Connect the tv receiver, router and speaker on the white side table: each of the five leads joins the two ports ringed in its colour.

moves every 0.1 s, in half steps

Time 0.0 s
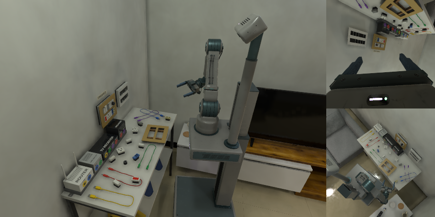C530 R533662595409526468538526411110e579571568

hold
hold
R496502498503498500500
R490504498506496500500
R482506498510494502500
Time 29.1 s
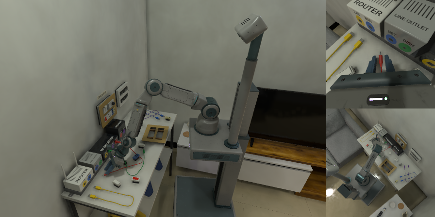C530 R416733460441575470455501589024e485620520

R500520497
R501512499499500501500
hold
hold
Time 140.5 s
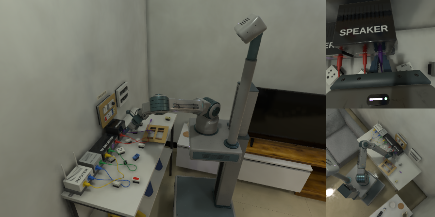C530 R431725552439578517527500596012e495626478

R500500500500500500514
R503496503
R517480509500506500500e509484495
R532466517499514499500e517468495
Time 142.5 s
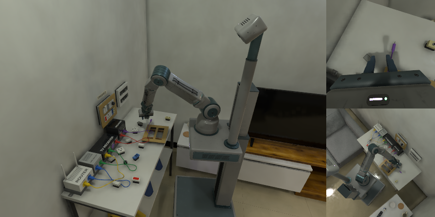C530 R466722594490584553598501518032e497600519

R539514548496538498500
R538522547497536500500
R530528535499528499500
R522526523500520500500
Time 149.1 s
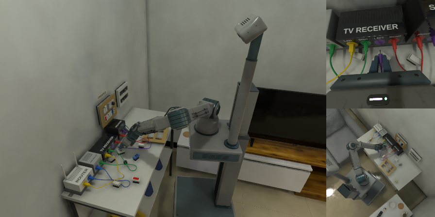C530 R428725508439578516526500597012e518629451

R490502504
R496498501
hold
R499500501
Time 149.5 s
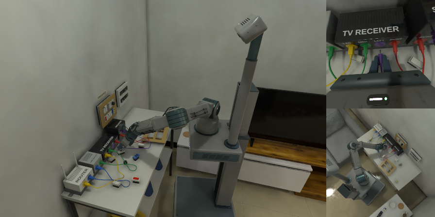C530 R426725508439578516526500597012e517629452

hold
hold
R490500504
R479500506
R477500508
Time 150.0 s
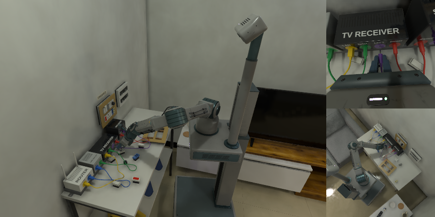C530 R424725509439578516526500597012e515629454

R483500505
R487498504
R487500504
R486500505e491506505
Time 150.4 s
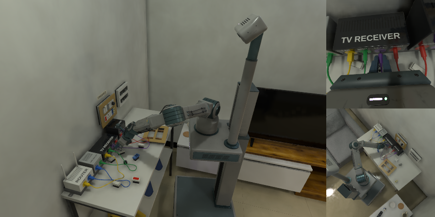C530 R421725510439578516526500597012e512628456

R483500505
R480500505
R480500505
R473500506
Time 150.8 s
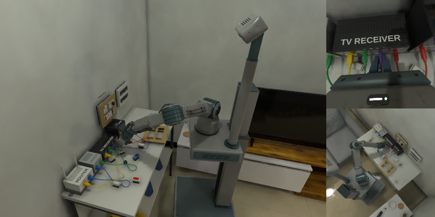C530 R420725510440578516526500597011e511628458

R471500507
R474500505
R479500506
R487500504
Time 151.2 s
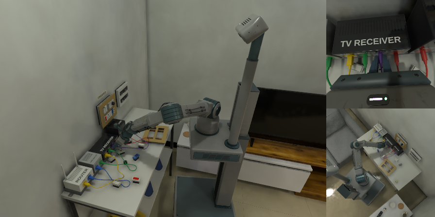C530 R419725510441579516526500597011e510627459

R496498501
R500500500
R504500499
hold
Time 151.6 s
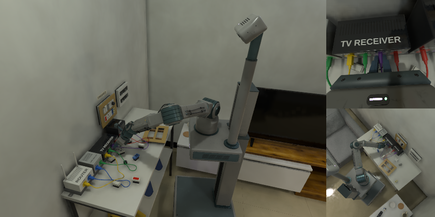C530 R419725510439578516526500597011e511628457

hold
R503498500500500500515
R503494500
R512474495e514480495
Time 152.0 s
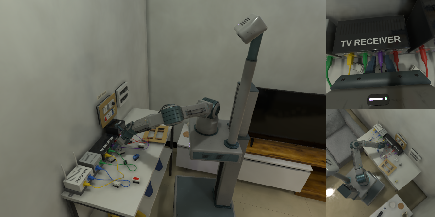C530 R419725510439578516526500597026e511628457

R523452492e529458493
R537432490e543434496
R546422490500500500506e551418502
R553422489e559416502
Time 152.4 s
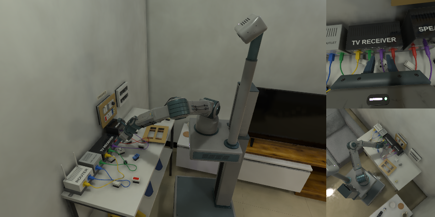C530 R426712508439577516526500597032e520616456

R557426485500500500505
R559432484501500501500
R557440485501500501503e570432511
R549450488e560444512
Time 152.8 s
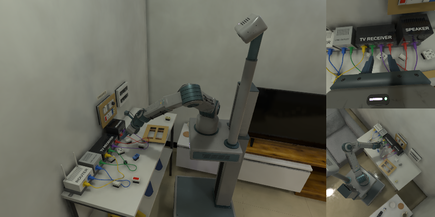C530 R439697505438577516525500597040e534600458

R536464491
R520480495
hold
hold
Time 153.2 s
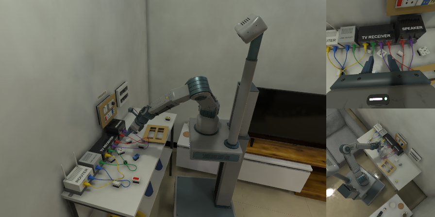C530 R444692504438577516526500597040e540593460

hold
hold
hold
hold
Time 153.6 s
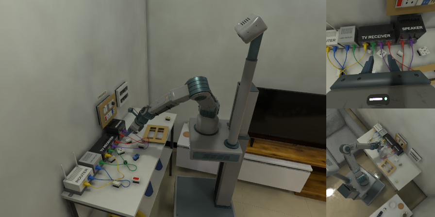C530 R444692504438577516526500597040e540593460

hold
hold
hold
hold
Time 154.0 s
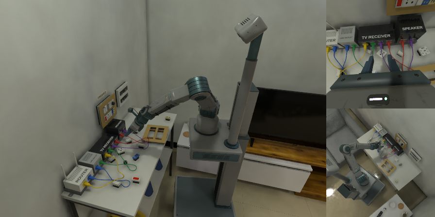C530 R443692504438577516526500597040e540593460

done
